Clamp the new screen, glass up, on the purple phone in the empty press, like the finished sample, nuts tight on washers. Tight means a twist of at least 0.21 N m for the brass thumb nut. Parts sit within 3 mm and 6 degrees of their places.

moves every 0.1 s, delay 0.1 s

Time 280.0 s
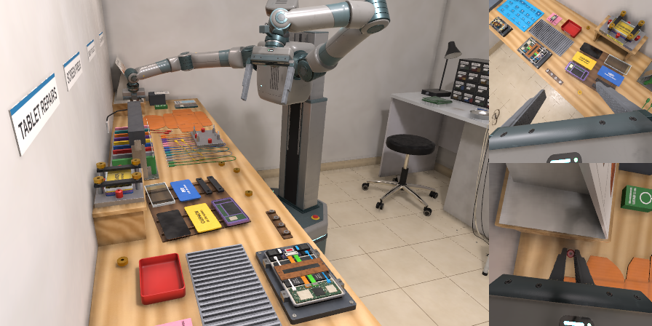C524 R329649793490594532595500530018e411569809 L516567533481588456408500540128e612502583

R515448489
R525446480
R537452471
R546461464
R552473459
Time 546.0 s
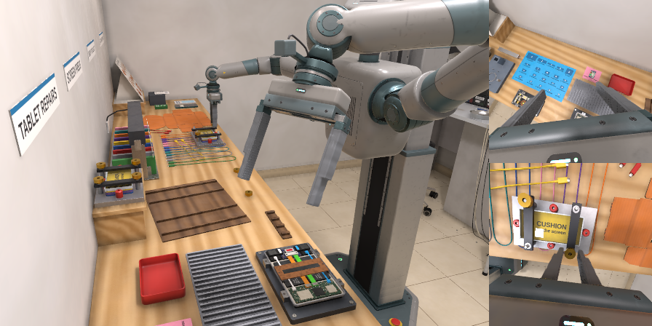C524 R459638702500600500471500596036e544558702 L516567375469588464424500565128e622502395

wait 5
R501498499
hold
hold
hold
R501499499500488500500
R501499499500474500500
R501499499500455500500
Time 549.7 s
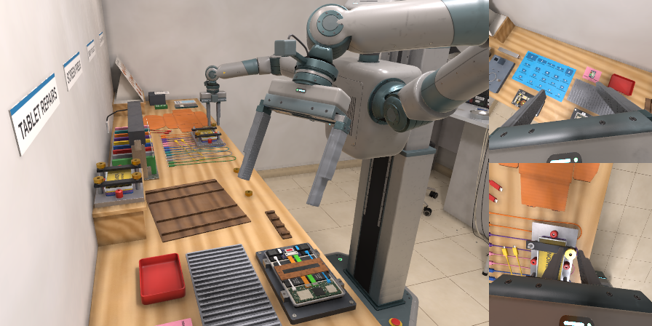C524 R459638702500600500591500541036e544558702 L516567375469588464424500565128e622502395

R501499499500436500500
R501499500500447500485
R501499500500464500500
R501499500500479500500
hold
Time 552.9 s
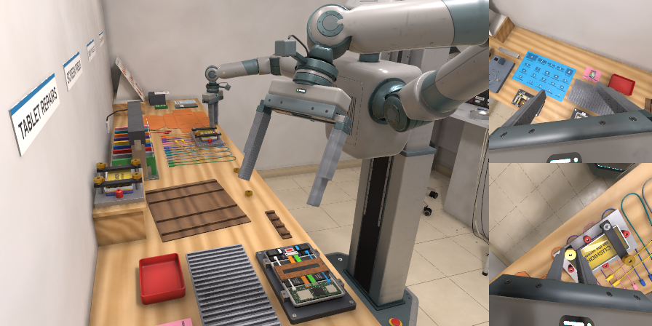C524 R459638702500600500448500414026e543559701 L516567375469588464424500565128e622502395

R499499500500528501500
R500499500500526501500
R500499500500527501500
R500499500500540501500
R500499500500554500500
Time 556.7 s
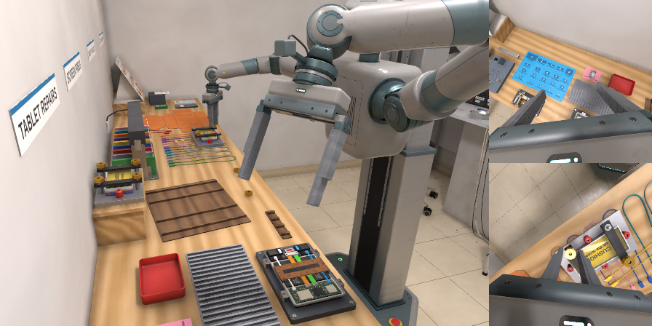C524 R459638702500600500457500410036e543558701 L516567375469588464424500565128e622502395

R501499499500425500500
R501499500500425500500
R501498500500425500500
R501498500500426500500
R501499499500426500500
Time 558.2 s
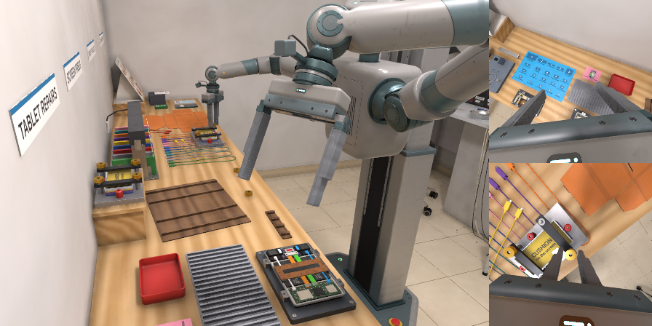C524 R459638702500600500547500588036e543558701 L516567375469588464424500565128e622502395

R501499499500479500500
hold
R501499500500496500492
R501499500500499500500
hold
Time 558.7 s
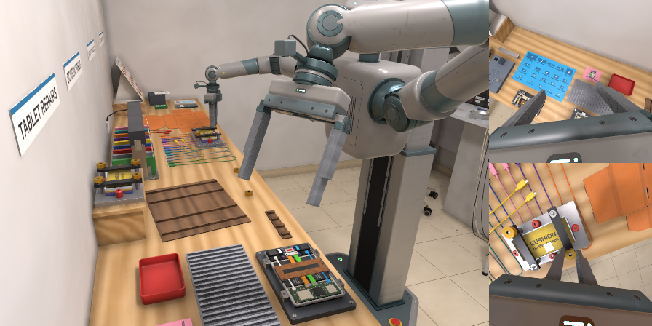C524 R459638702500600500524500597027e543558701 L516567375469588464424500565128e622502395

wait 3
R501499499500513500500
R501499499500527500500
R501499499500545500500
R501499499500558500500
R501499499500568500500
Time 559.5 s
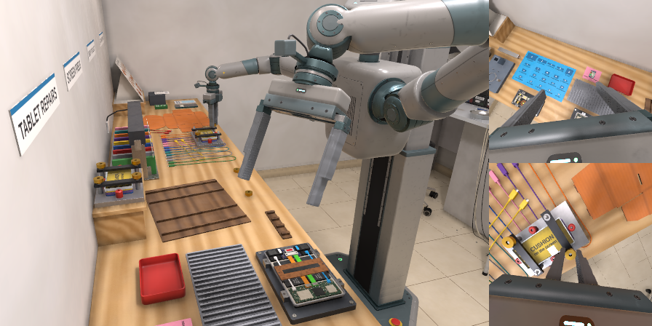C524 R459638702500600500539500592027e543558701 L516567375469588464424500565128e622502395

R501499499500572500500
R501499499500574500500
R501499499500574500500
R501499499500575500500
R500499499500575500500
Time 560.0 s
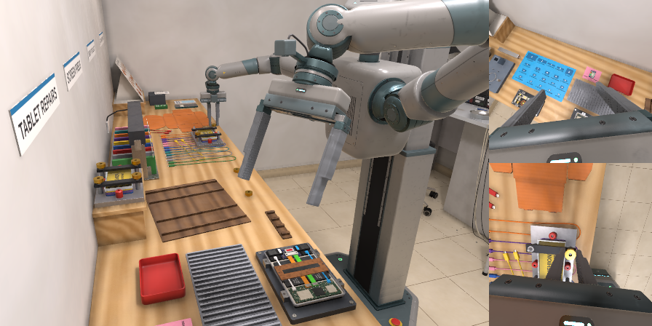C524 R459638702500600500599500514027e543557701 L516567375469588464424500565128e622502395

R500499499500575500500
R500499499500575500500
R500499499500574501500
R500499499500574501500
R500499499500575501500
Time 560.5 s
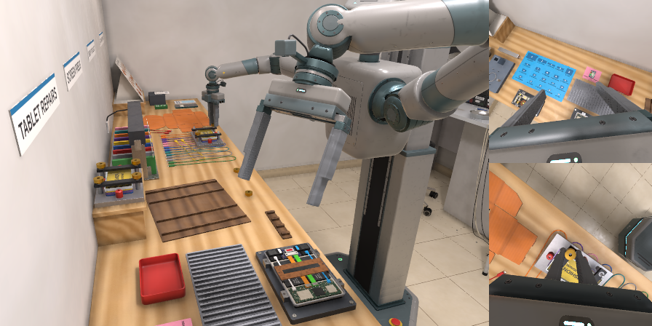C524 R459638702500600500564500423027e543557701 L516567375469588464424500565128e622502395

R500499499500575501500
R499499499500575501500
R499499500500575501500e500504500 Le498500500
R499499500500575501500
R499499500500575501500
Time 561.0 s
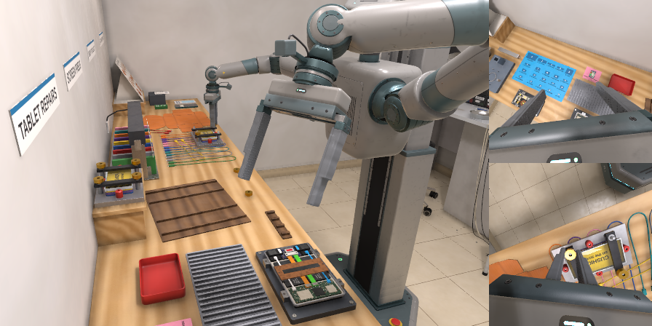C524 R459639702501600500470500405027e543557701 L516567375469588464424500565128e622502395

R499499500500576501500
R499499500500575501500
R500499500500575501500
R500499500500575500500
R500499501500575500500
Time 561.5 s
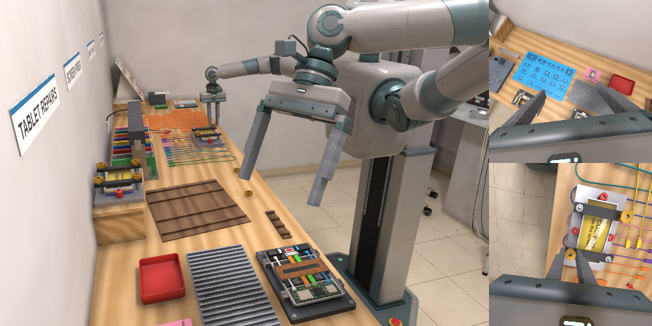C524 R459639702500600500403500476027e543558701 L516567375469588464424500565128e622502395

R500499500500575500500
R500499500500575500500
R500499500500573500500
R501499500500565500500
R501499500500553500510
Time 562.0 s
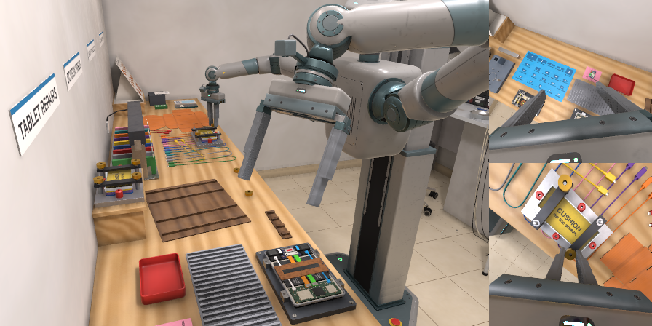C524 R459639702500600500428500570027e543558701 L516567375469588464424500565128e622502395

R501499500500536500509
R501499500500521500500
hold
hold
hold
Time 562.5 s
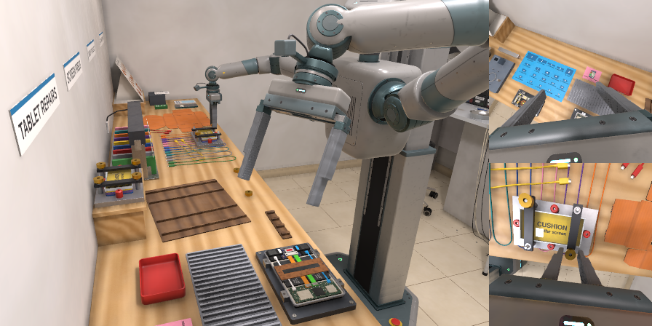C524 R459639702500600500470500596036e543557701 L516567375469588464424500565128e622502395

hold
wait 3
R501499500500488500500
R501499500500474500500
R501499500500455500500
R501498499500441500500
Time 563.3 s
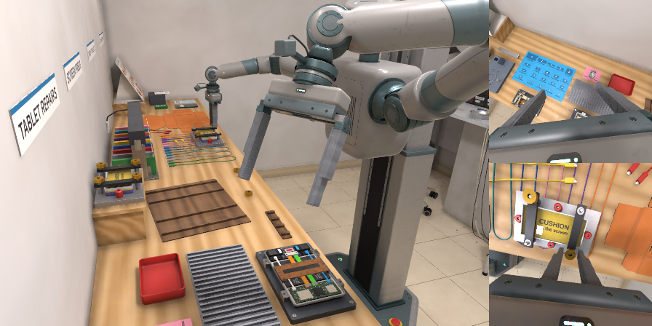C524 R459639702500600500457500590036e543557701 L516567375469588464424500565128e622502395

R501498499500432500500
R501498500500428500500
R501499500500426501500
R501499500500425501500
R501499500500425501500
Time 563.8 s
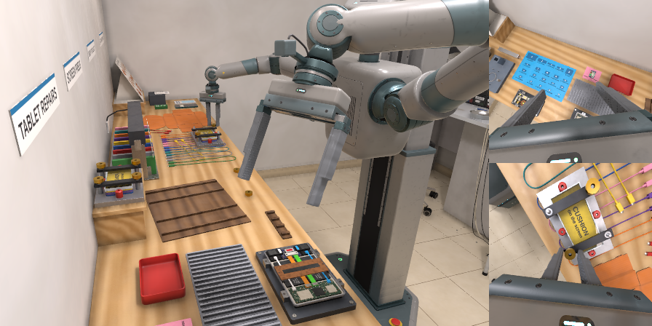C524 R459639702500600500402500520036e543557701 L516567375469588464424500565128e622502395

R501499500501425500500
R501499500501426500500
R501499499500426500500e500504500 Le497500500
R501498499500426500500
R501498499500425500500
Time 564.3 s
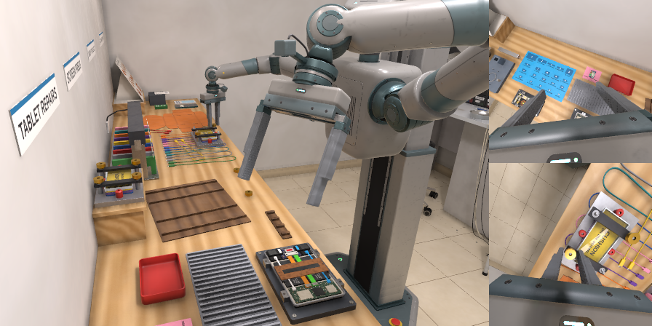C524 R459639702500600500431500428036e543557701 L516567375469588464424500565128e622502395

R501499500500424500500
R501499500500424500500
R501499500500425500500
R501498500500425500500
R501498500500425500500
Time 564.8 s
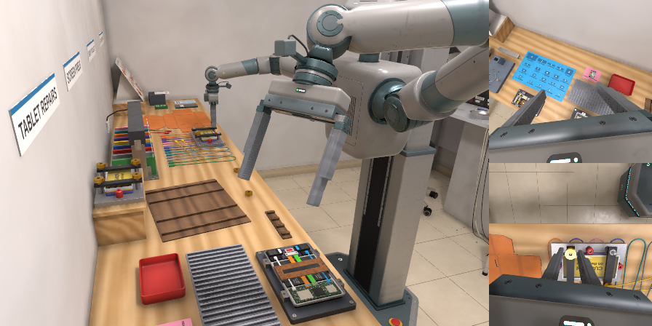C524 R459639702500600500526500403036e543558701 L516567375469588464424500565128e622503395

R501499500500425500500
R501499499500425500500
R501499499500426500500
R501499499500426500500
R501499500500426500500
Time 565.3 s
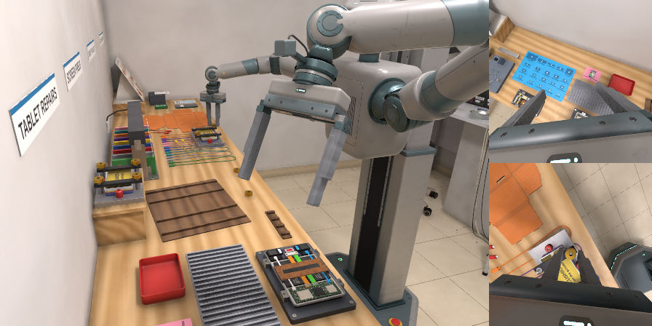C524 R459639702500600500596500471036e543558701 L516567375469588464424500565128e622503395

R501499500500425500500
R501498500500425500500
R501498500500425500500
R501499500500427500500
R501499499500436500500
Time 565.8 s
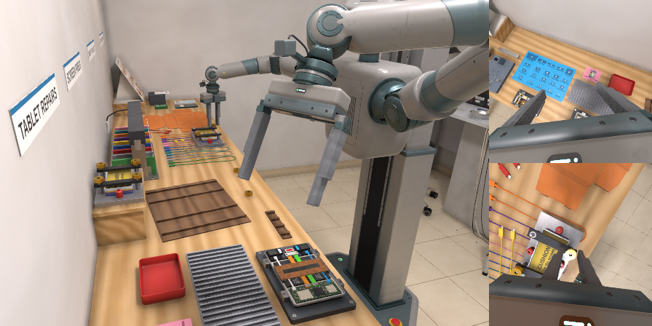C524 R459639702500600500575500566036e543557701 L516567375469588464424500565128e622503395

R501499499500447500485
R501499499500464500500
R501499500500479500500
hold
hold
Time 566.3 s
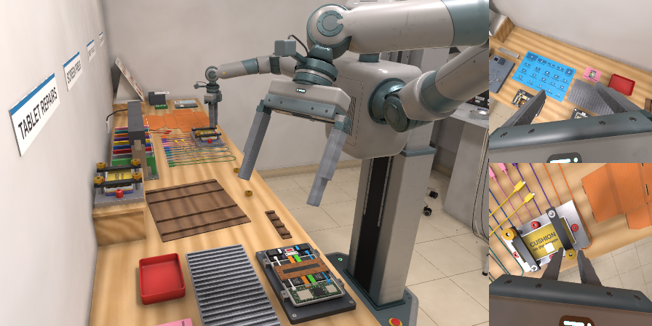C524 R459639702500600500526500597036e543557701 L516567375469588464424500565128e622503395

hold
hold
hold
R501498500500500500492
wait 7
R501498500500512500500
R501498500500526500500
R501498500500545500500
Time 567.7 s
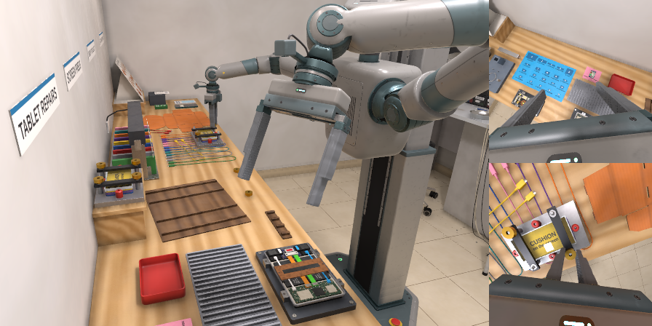C524 R459639702500600500526500597027e543557701 L516567375469588464424500565128e622503395

R501498500500559500500
R501498500500568500500
R501498500500572500500
R501498500500574500500
R501498500500575500500
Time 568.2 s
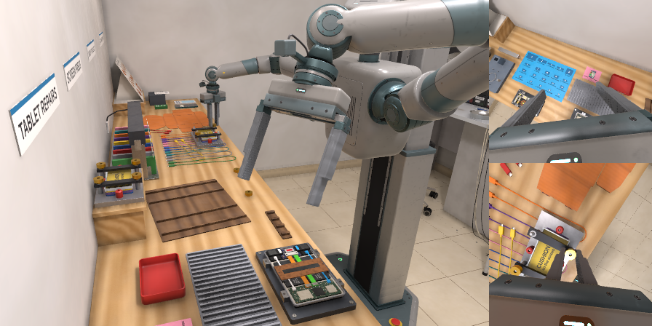C524 R459639702500600500585500552027e543557701 L516567375469588464424500565128e622503395

R501498500500575500500
R500498500500575500500
R500498500500575500500
R500498500500575500500
R500498500500574500500
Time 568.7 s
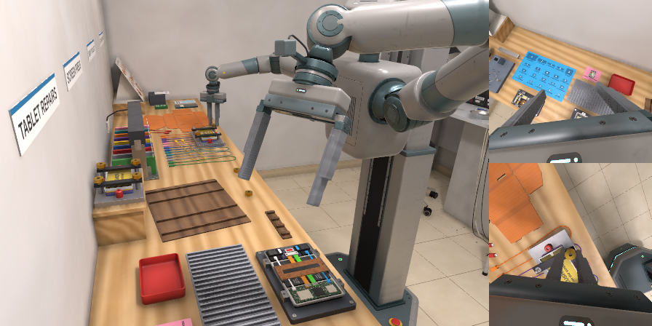C524 R459639702500600500589500455027e543557701 L516567375469588464424500565128e622503395

R500498500500574500500
R500498500500575500500
R500498500500575500500
R500498500500575501500
R500498500500575501500
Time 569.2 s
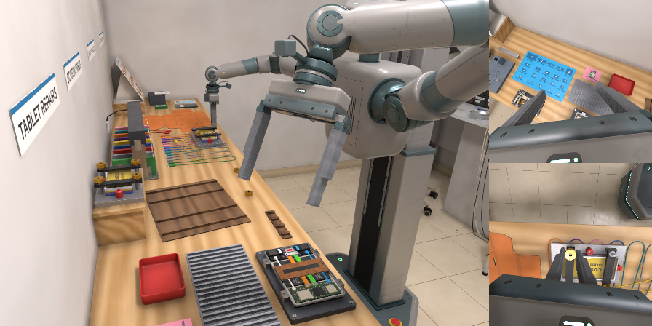C524 R459639702500600500509500400027e543557701 L516567375469588464424500565128e622503395

R500498500501575501500
R500498500500575500500
R500498500500575500500
R500498501500572500500
R500498501501559500500
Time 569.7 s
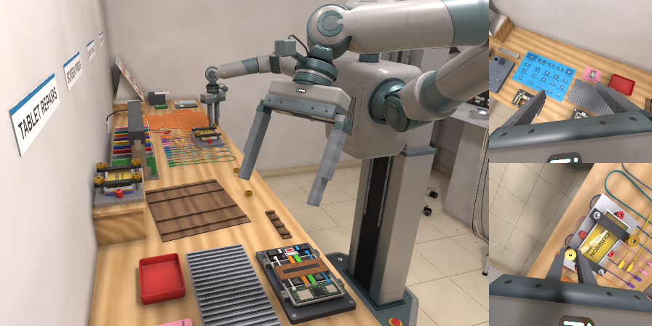C524 R459639702500600500427500432027e543556701 L516567375469588464424500565128e622503395

R500498501501545500500
R500498501501534500500
R500498501501528500500
R500498501500526500500
R500498501500527500500e499504501
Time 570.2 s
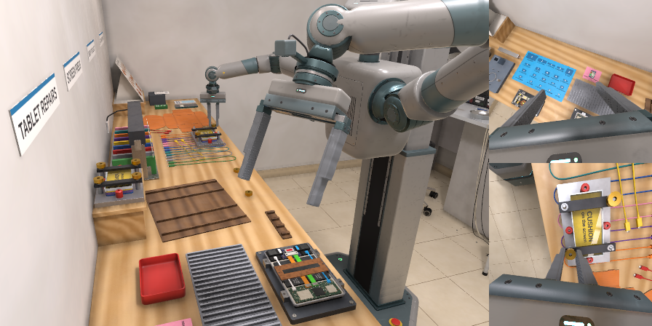C524 R459639702500600500400500496027e543556701 L516567375469588464424500565128e622503395

R500498501500540500500
R500498501500554500500
R500498501501566500500
R501498501501570500500
R501498501500563500500
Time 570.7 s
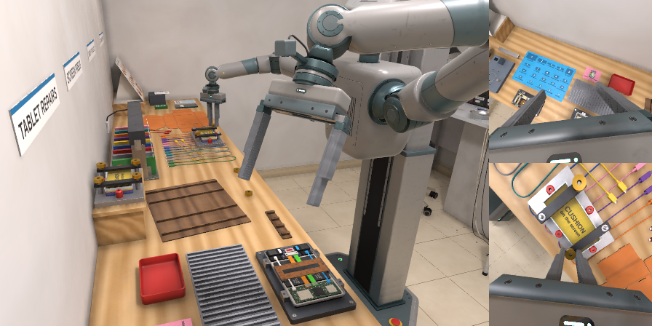C524 R459639702500600500412500547026e543557701 L516567375469588464424500565128e622503395

R501498501500552500510
R501498500500536500500
R501499499500521500500
R501499499
hold
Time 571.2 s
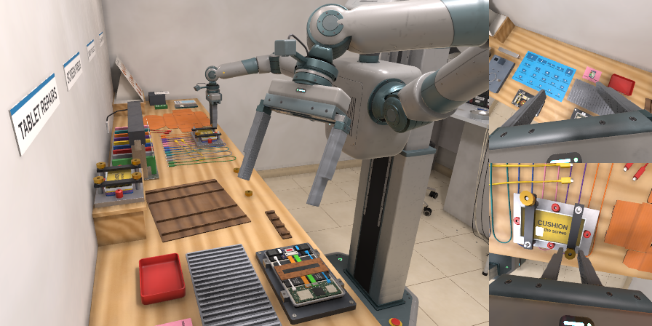C524 R459639702500600500468500595036e543557701 L516567375469588464424500565128e622503395

hold
hold
hold
R501499500500488500500
R501499500500474500500
R501499500500455500500
